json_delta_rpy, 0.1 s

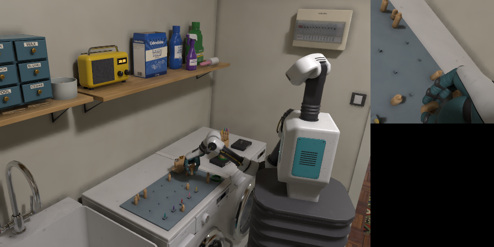R 481 -280 948, 0 1 -100, 100 7 0, 9, tips 15 34 124, 24 58 125, 6 58 126, -10 41 57, -21 40 52. Base. Camera 179 1122 1761, 22 -91 -35, -97 -25 3

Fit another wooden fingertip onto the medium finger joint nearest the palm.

{"arm": {"position": {"x": 8.7, "y": -0.6, "z": 2.9}, "rotation": {"roll": -0.2, "pitch": -0.4, "yaw": -5.8}, "grip": 0.00}}
